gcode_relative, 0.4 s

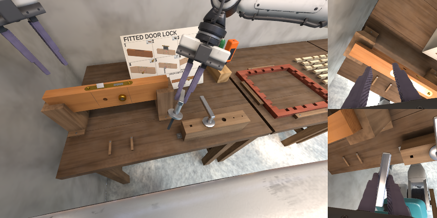R 402 -114 219, -29 38 -88, -46 -86 -21, 17. L 530 265 296, -2 -7 -100, 69 -73 4, 44. Base. Head -10 53. Camera 143 -12 518, 59 -10 -80, -17 -99 0

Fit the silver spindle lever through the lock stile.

T1 G91 G1 X-2.2 Y19.3 Z-1.3 A6.9 B10.0 C-10.2 S0.0
T2 G91 G1 X-37.9 Y-68.0 Z-2.0 A-4.1 B2.2 C15.1 S44.4
